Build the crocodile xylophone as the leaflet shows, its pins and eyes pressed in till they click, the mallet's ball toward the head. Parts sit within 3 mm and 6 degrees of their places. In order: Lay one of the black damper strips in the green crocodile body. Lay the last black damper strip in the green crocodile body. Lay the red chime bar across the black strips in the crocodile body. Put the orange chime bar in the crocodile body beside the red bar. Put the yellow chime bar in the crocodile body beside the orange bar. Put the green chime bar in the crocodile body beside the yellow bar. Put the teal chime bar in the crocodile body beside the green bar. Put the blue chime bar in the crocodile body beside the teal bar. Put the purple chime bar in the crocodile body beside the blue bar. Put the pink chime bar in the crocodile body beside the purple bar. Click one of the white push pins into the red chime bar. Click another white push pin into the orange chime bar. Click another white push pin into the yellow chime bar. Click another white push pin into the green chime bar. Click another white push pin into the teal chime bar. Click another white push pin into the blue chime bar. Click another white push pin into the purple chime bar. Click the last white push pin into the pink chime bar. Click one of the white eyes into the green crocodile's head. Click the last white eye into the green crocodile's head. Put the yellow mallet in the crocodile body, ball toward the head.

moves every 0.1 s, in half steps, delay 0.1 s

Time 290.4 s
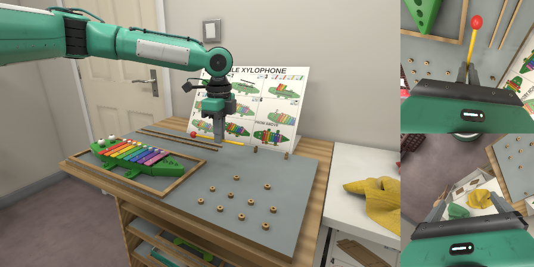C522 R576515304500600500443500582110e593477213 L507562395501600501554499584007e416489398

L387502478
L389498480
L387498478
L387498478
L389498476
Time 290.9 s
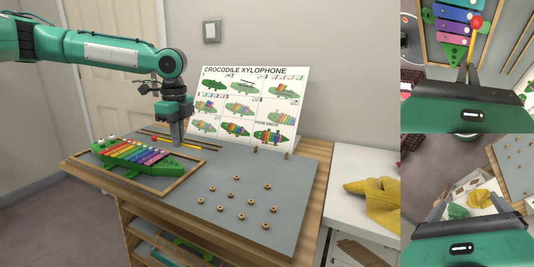C522 R576515304500600500443500582110e593476213 L477562391501600501554499584007e387490395

L391498478
L391498478
L391502478e398520437
L395508477e404522433
L415524483e428516442
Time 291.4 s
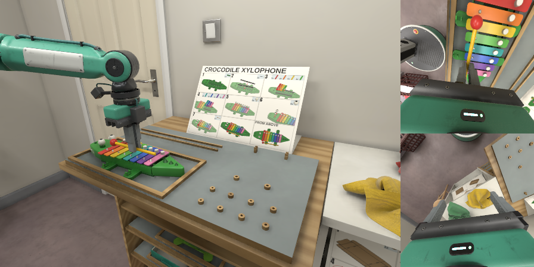C522 R576516304500600500443500582110e593476213 L448563386501600500554499584007e358493382

L442536488e457506461
L472544491e485502484
L492540494e502502500
L500524498
hold
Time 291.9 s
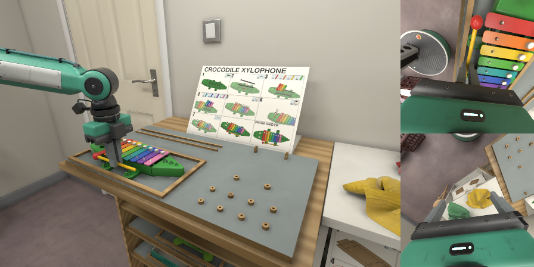C522 R576515304500600500444500583110e593477213 L438573384500600500554500584007e347496373

hold
hold
hold
L500498498
L502498498
hold
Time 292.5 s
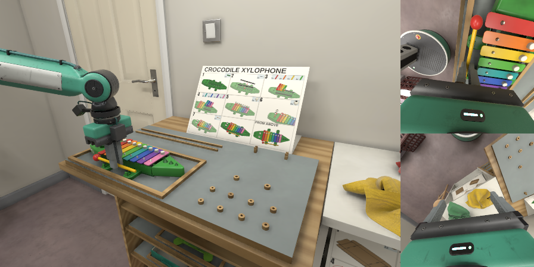C522 R576515304500600500443500582110e593477213 L437573384500600500554500584007e347496373

L502498496
hold
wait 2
L500498498
L500502498
L502504498
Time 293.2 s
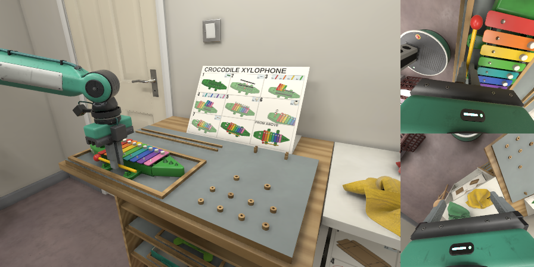C522 R576515304500600500443500582110e592477213 L438573384500600500554500584007e347496373

L502506498
L500508498
L498510498
L500508498
L500506498
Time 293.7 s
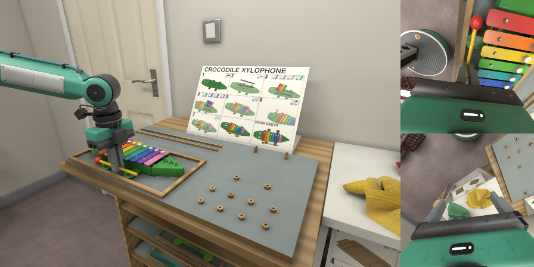C522 R576515304500600500443500582110e593477213 L438576384500600500554500584007e348496374

hold
hold
L498500498500500500510
L500500498500500500506
hold
hold
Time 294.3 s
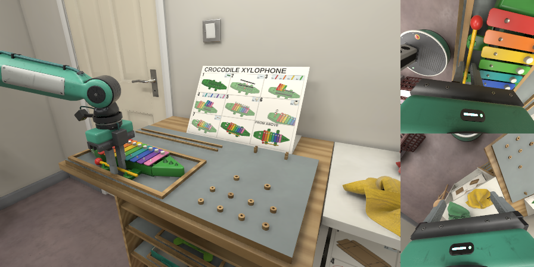C522 R576515304500600500443500582110e593477213 L438577384500600500554500584013e348496374

L498496496
L498486496
L500474498
L500468498
L500466498
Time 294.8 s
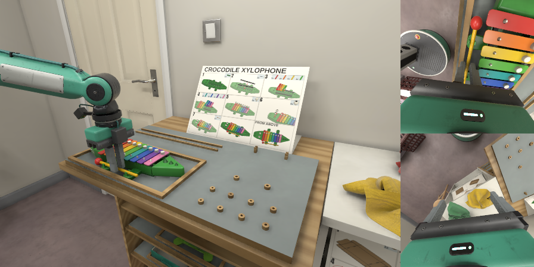C522 R576515304500600500443500582110e593477213 L438574384500600500554500584013e347496374

L500454498
L502436498500500500540
L500416498500500500540
L500404496500500500540
L500402496500500500520
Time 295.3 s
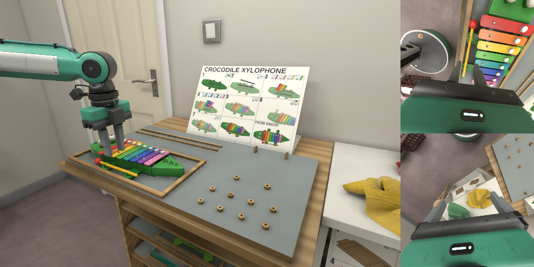C522 R576515304500600500443500582110e592477213 L438560384501600500554500584040e345496372

L500410498
L500430498
L500452496
L500476496
L500490496
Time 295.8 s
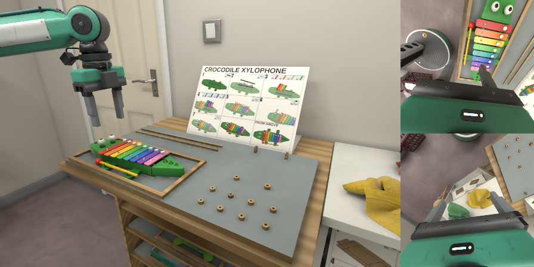C522 R576515304500600500443500582110e593477213 L438540384501600500554500584060e345495371

hold
hold
hold
hold
hold
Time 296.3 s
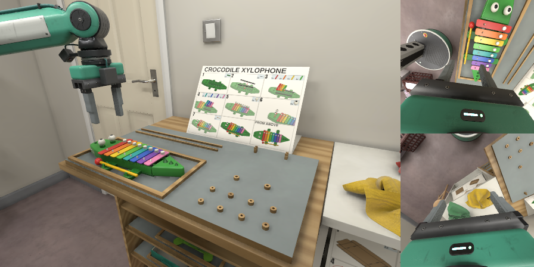C522 R576515304500600500443500582110e593477213 L438539384501600500554500584060e345495372

hold
hold
hold
hold
hold
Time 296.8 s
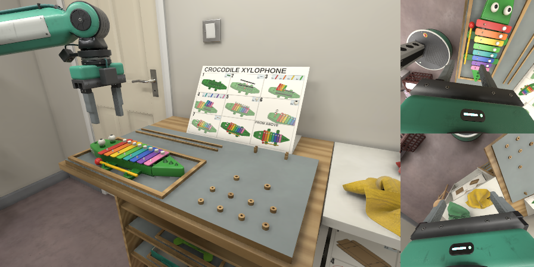C522 R576515304500600500443500582110e593477213 L438539384501600500554500584060e345495372

done
